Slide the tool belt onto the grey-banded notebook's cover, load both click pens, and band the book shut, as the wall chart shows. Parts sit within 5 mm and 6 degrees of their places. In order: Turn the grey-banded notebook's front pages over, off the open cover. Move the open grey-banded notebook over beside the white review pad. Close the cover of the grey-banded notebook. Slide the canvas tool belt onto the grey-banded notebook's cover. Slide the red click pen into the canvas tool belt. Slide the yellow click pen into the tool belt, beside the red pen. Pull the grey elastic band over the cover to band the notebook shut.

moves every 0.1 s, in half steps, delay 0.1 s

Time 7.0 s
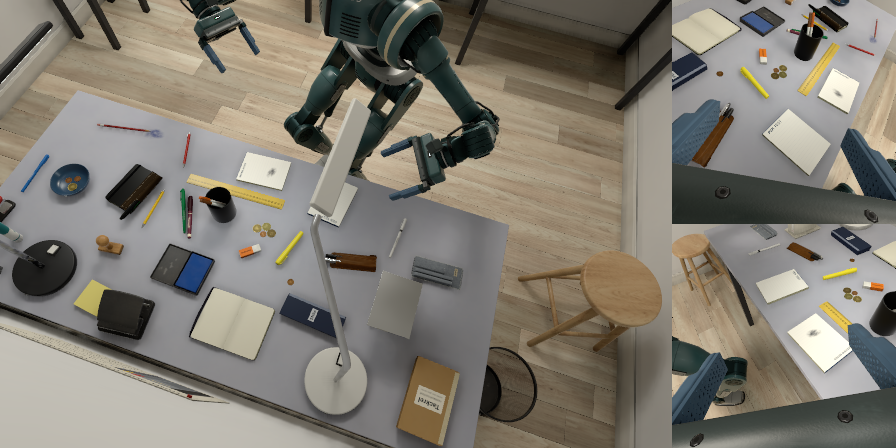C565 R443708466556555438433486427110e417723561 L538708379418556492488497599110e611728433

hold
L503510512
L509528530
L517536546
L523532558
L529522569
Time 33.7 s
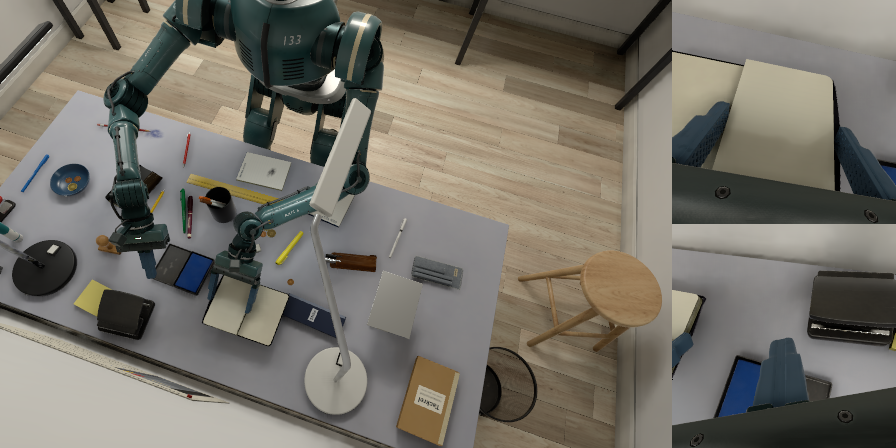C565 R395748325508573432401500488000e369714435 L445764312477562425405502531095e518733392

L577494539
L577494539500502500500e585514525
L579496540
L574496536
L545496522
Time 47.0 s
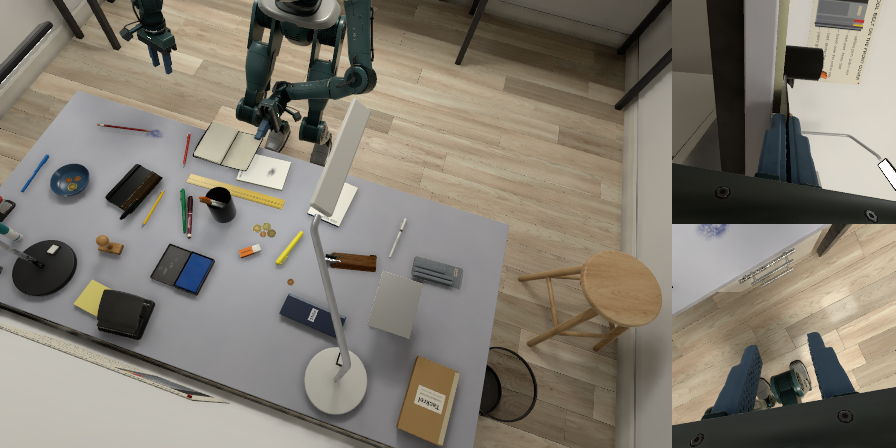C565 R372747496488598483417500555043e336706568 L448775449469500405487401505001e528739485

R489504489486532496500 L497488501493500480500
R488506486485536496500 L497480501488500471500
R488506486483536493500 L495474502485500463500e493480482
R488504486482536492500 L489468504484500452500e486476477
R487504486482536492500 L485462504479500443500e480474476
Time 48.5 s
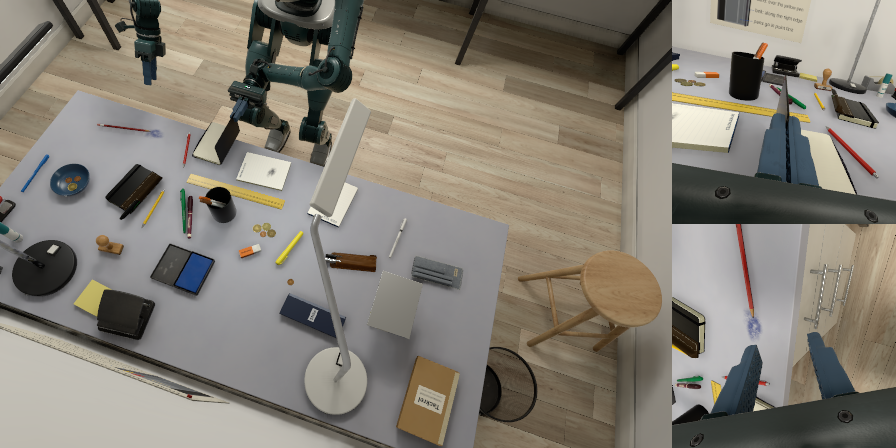C565 R363751485483585450500551586043e335707579 L430757455469500405405508531001e507725475

R492502492486532483500 L459508515478500440500e459506515
R497502497490530483500 L461514514478500440500
R500500500493530482500 L464518513478500439500
R502500501493532480500 L467520512478500440500e464508519
R502500501493532480500 L472522510481500448500e473514521
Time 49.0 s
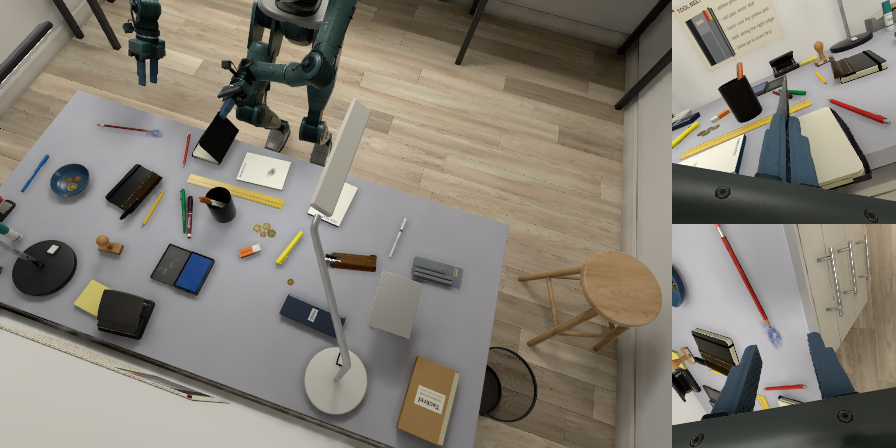C565 R361751484482582446534557575043e336708581 L419760459469500405427564524001e494725478

R500500500493530480500 L480522507486500457500e476508516
R500500500492530479500 L485516504488500467500e484508513
R500500500493532480500 L489514504491500475500e494514513
R500498500493532482500 L492510503494500482500e498512510
R500500500493532482500 L495506502496500489535
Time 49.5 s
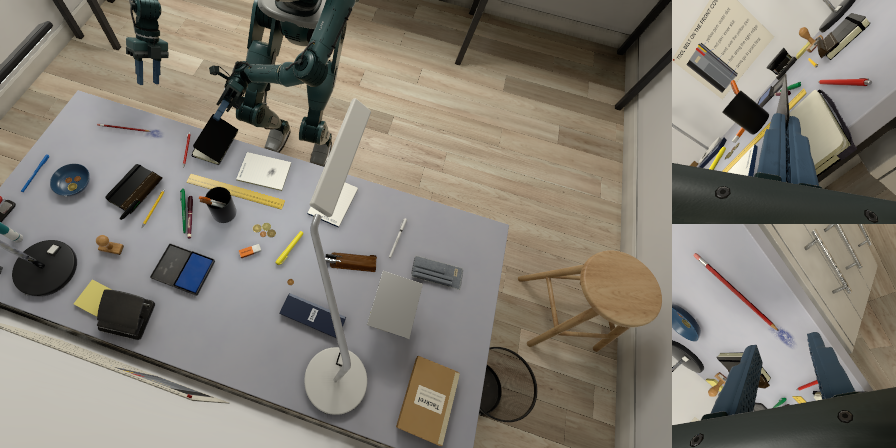C565 R361751484482582446565551556043e336710581 L414766461469500405454587515001e489728483

R500502500493530480500 L497502501498500495500
R500500500493530480500 L500502500502500496500
R500500500493530480500 L501502498513500495500
R500500500493530480500 L500504496526500489500
R500500500493532480500 L499510493543500481500
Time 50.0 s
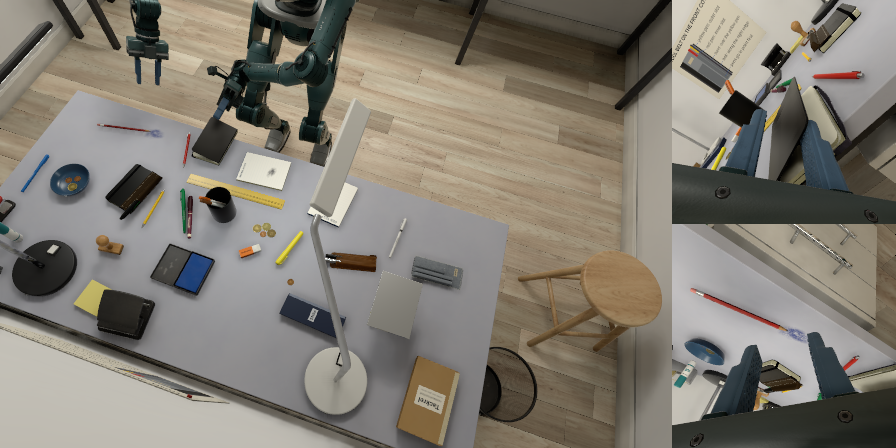C565 R361751484482582446587539530043e337712581 L414766460469508405460589520035e489728483

R500500500493532482500 L497512492554502475500
R500500500493530482500 L499514493562502472500
R500500500492530479500 L500514496564502473500
R501500498492532479500 L500514500557502474500
R503502499493532480500 L501514503545502480500
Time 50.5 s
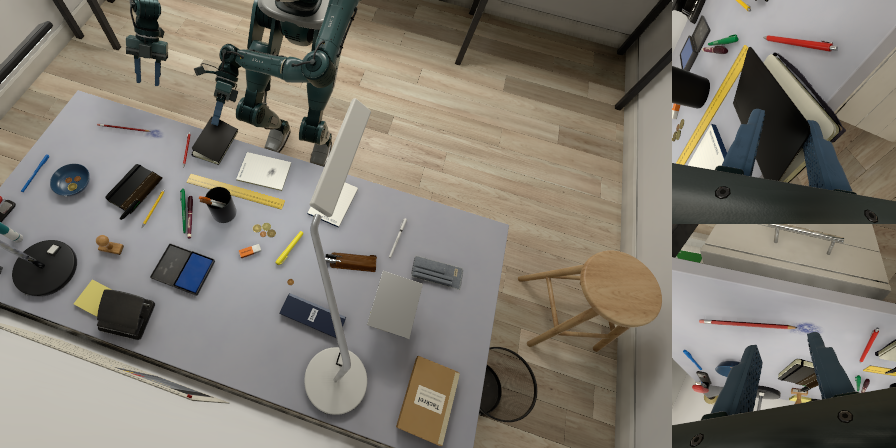C565 R361751484482582445598521500043e338714582 L413769459475561425479573566035e495721476

R500500500493532480500 L502506505527500488500
R500500500493530480500 L503500508
R500500500493530480500 L503502508
R500500500493530480500 L503506508
R500500500493530482500 L505510509
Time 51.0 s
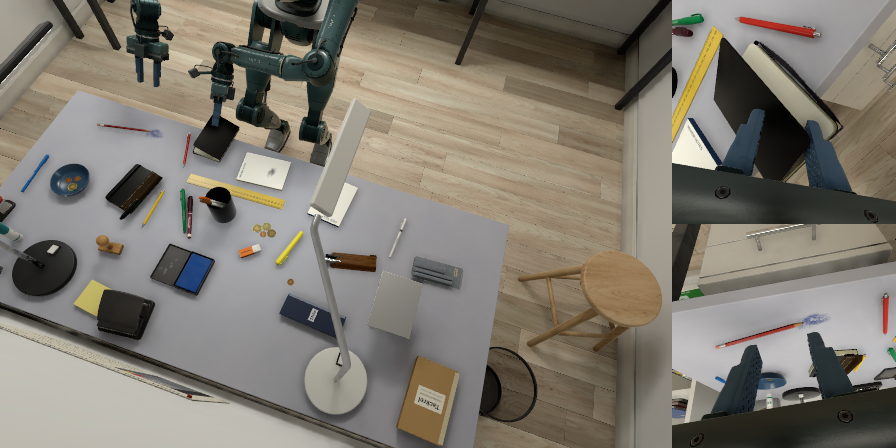C565 R361751484482582446595501470043e339718582 L414770461480574436484562577035e495719475

R500500500493532482500 L504510511
R500500500493532480500 L507508520
R500500500493530480500 L510502528
R500500500493530480500 L509490524
R501500498493530480500 L506476516
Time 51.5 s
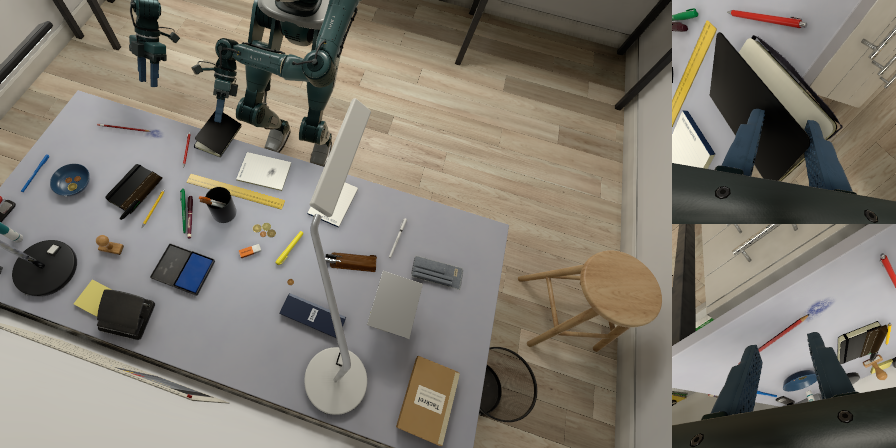C565 R361751484482582446580480444043e341721582 L415771466480574436484562577035e495720475

R500500500493532480500 L501458507
R503500499493532482500 L506448496501498503464
R518506494493530482500 L537462479504488515500
R531510489493530480500 L570482465509478530500
R536512487493530480500 L585494460510474537500
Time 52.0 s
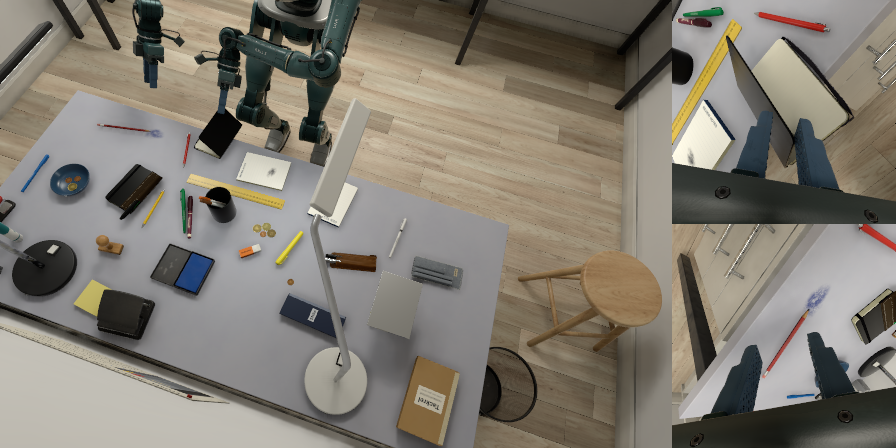C565 R364752483482582446555462425043e344727580 L421760464478574436475559577017e500717472

R539512486493532482500 L585494460508474536500
R538512488493532482500 L585496460509474534500
R536512487493530480500 L586502461514474534500
R537512485493530480500 L591506456514472534500
R539512486493532480500 L591506456514472534500
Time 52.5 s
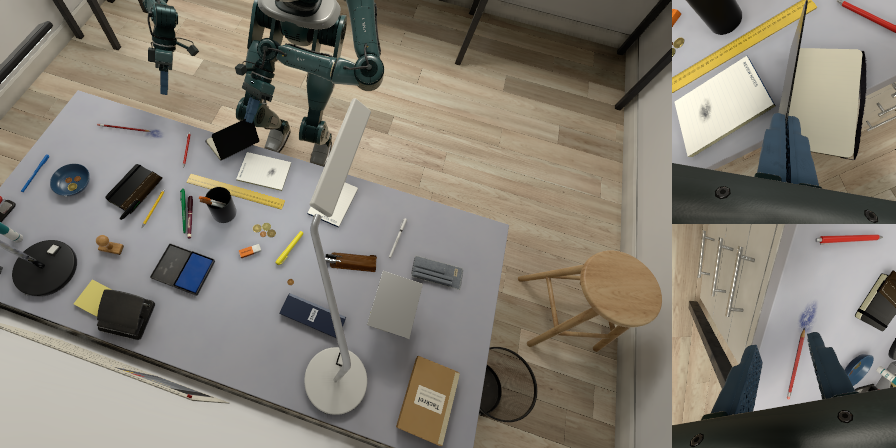C565 R374755480482582446522449417043e353739574 L444757453467568434438537569001e532720472

R539512486493532480500 L591506456514472534500
R536514487493530480500 L590506453512470533500
R537512485493530480500 L590504452512470533500
R536510487494528482500 L584504456511472531500
R523506492496518489500 L554504471507482518500
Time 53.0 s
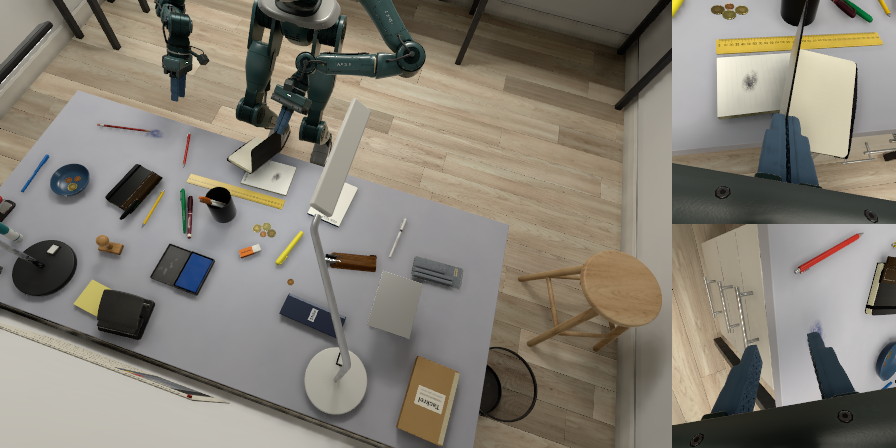C565 R385758476482582446486443419043e365749567 L469755442462562431415505552001e561716483

L518504488
hold
hold
R477494508 L488502503497496497500
R454488515 L473500512498494495500
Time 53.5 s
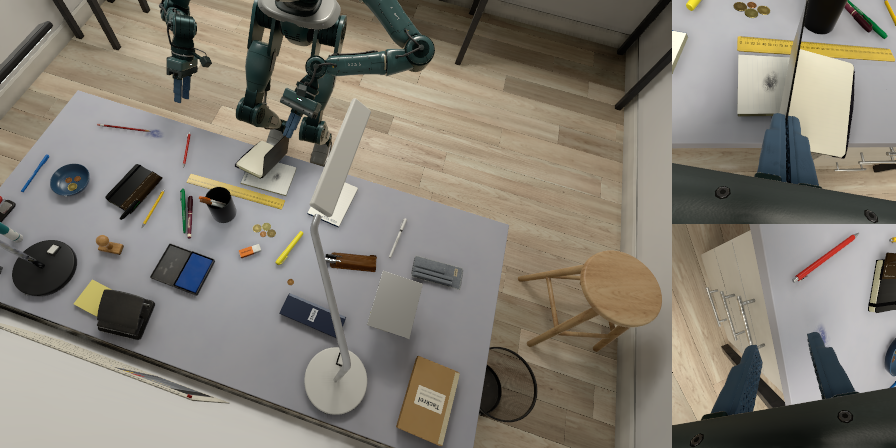C565 R386758476482582446481443420043e369751566 L473755440462562431412500548001e567714487

R446486518 L460498518499494493500
R446486518 L455496520499492493500
R446486518 L451498523500492496500
R446484518 L448500525500494496500
R447484517e472478529 L448500525500494496500
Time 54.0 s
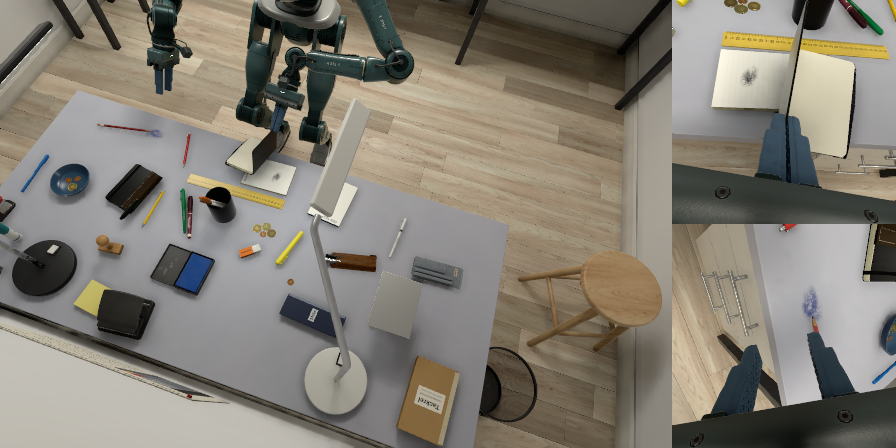C565 R371755481482582446481443420043e362747573 L462755445471564428409505541001e554721481

R452488516e473478528 L449500524500492496500
R469492511 L449500524500492496500
R489498504 L451500523500494496500
L453500519505494493500
L454502515510494491500
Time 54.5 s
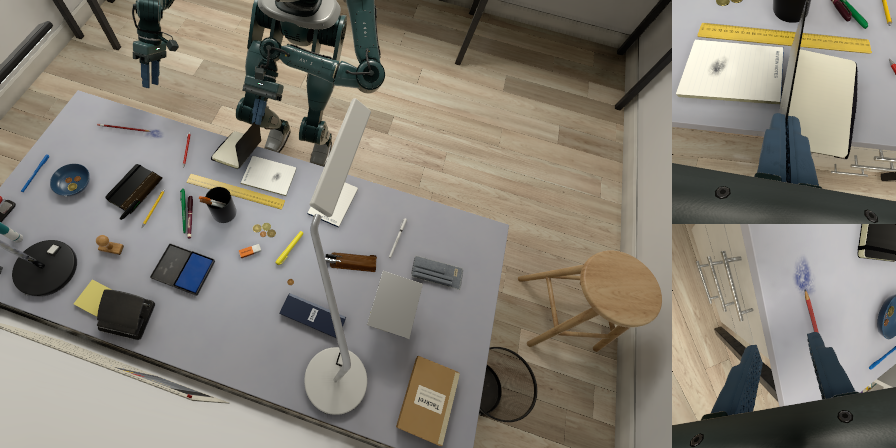C565 R363752484482582446481443420043e357743579 L448756451480566427407510535001e533728477

L455500513511494489500
L459500511511494489500
L464500508513496490500
L472502505513496490500
L478504501510498491500
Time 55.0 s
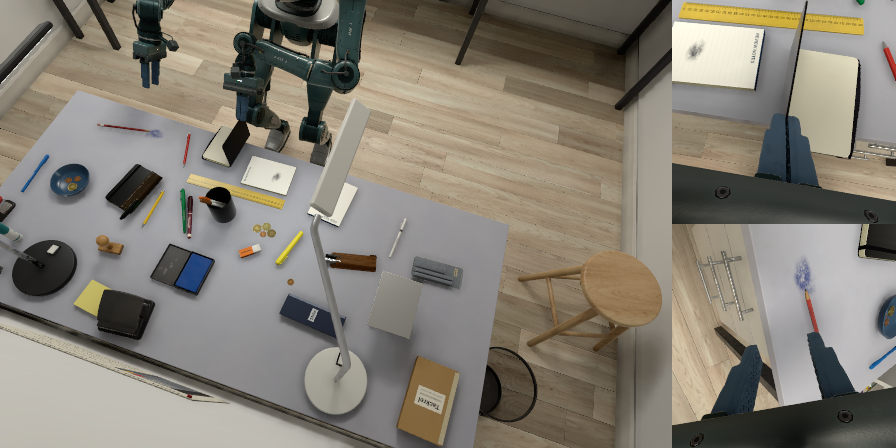C565 R363753484482582446481443420043e357743579 L437756454491576435406515531001e514728476

L485506500508500492500
L491506501
hold
hold
L500506500
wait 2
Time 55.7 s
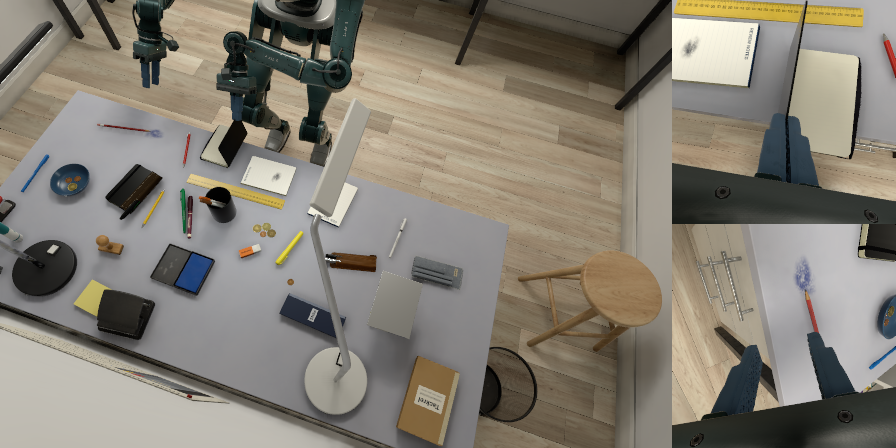C565 R363753484482582446481443420043e357743579 L434756454495579438407519531001e508727476

hold
hold
R499500497
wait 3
L500504500
L500502500503500499533
hold
hold
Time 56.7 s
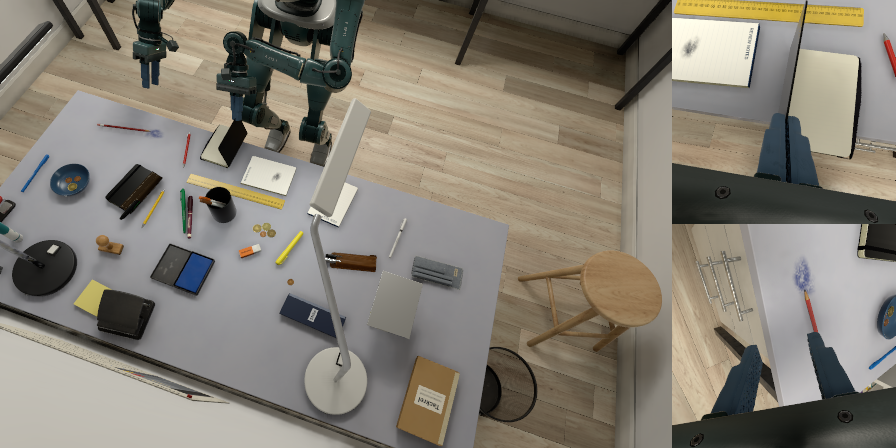C565 R363753483482582446481443420043e357743578 L434756454496579439407519531005e508727476

L500500500501500503500
L500500500
hold
L500502500499502497500
L495506502497514492500
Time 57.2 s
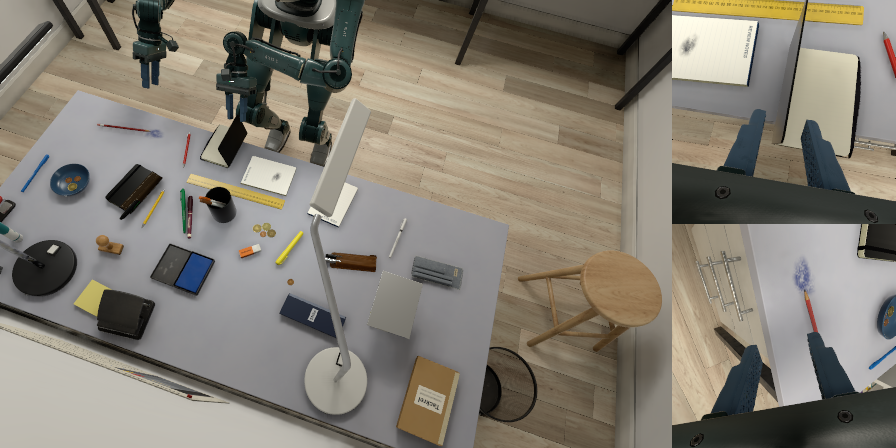C565 R362752483482582446481443420043e357743578 L434756454495580440407518531033e508727476

L488510503494528484500
L485512504493532480500
L485514504492532479500
L483516504492534479500
L484518506493534480500
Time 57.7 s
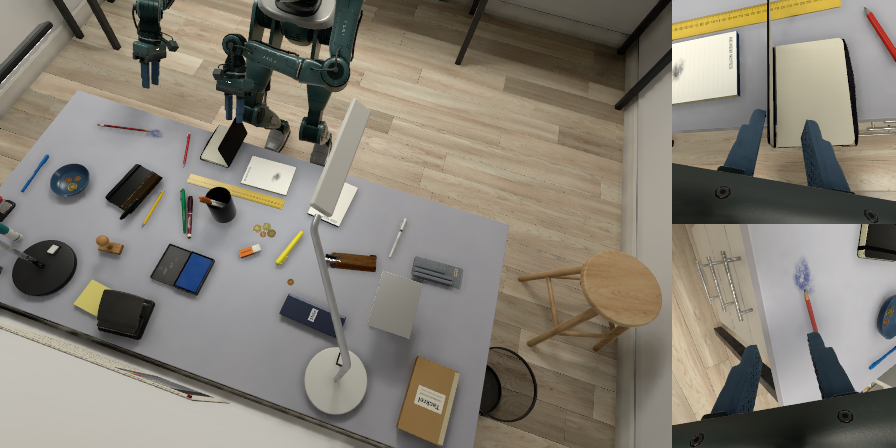C565 R362753483482582446481443420043e357743578 L431759455492577437420533550033e507724474

L485516504493532482500
L483514504493534482500
L481512503493534480500
L481512503493532480500
L483514504493532480500e492492499
